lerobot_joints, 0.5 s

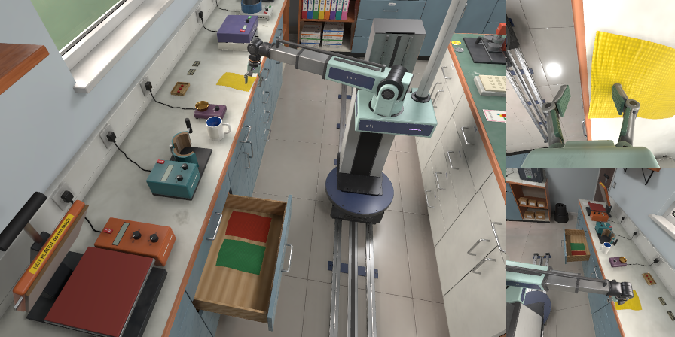R joints 108 93 130 130 2 -86 -107, -169 -711 866, 0 -12 -99, -1 -99 12, 70. Torso joints 569. Base. Camera 1394 -319 1921, -64 -18 -75, -20 98 -6
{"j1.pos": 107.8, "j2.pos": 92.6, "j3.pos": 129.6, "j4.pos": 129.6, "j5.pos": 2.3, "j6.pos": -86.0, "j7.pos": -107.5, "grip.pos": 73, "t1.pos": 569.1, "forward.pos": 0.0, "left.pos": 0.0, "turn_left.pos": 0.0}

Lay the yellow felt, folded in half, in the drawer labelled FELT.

{"j1.pos": 110.9, "j2.pos": 88.2, "j3.pos": 76.8, "j4.pos": 76.8, "j5.pos": 12.4, "j6.pos": -59.0, "j7.pos": -114.3, "grip.pos": 72, "t1.pos": 568.8, "forward.pos": -0.1, "left.pos": 0.0, "turn_left.pos": 0.0}
